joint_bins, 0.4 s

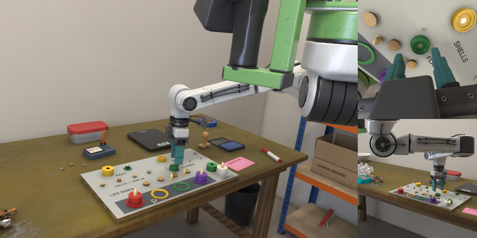R joints 65 89 -108 116 82 -74 2, 793 -131 806, -1 0 -100, 77 -63 0, 46. Torso joints 340. Camera 247 626 1234, 56 -77 -29, -79 -60 7

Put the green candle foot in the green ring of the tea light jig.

125 122 123 121 121 131 129 126 128
